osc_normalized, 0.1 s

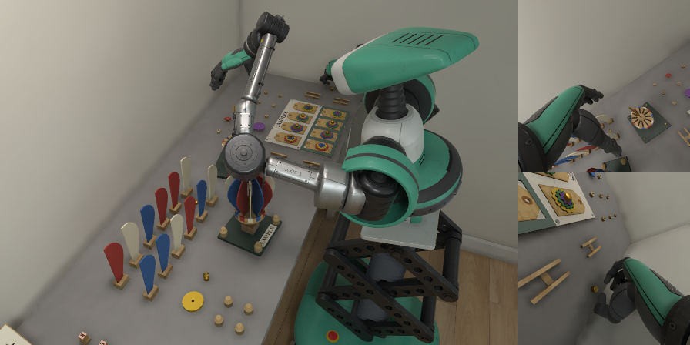R 356 -664 24, 8 -32 -94, 97 25 0, 10, tips 18 29 106, 17 65 108, 7 43 75, -10 40 66, -21 39 59. L 499 -16 343, 0 0 -100, -100 0 0, 96, tips 15 12 123, 21 -106 124, 4 -106 125, -13 -107 122, -28 -104 102. Base. Camera 60 935 975, 27 -69 -68, -93 -37 0

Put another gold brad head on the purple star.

[0.001, -0.001, -0.027, 0.000, 0.000, 0.000, 0.80, 0.000, 0.000, 0.000, 0.000, 0.000, 0.000, 0.000, 0.000, 0.000, 0.000, 0.000, 0.000, 0.000, 0.000, 0.000, 0.000, 0.000, 0.000, 0.000, 0.000, 0.000, -1.00, 0.000, 0.000, 0.000, 0.000, 0.000, 0.000, 0.000, 0.000, 0.000, 0.000, 0.000, 0.000, 0.000, 0.000, 0.000, 0.000, 0.000, 0.000]
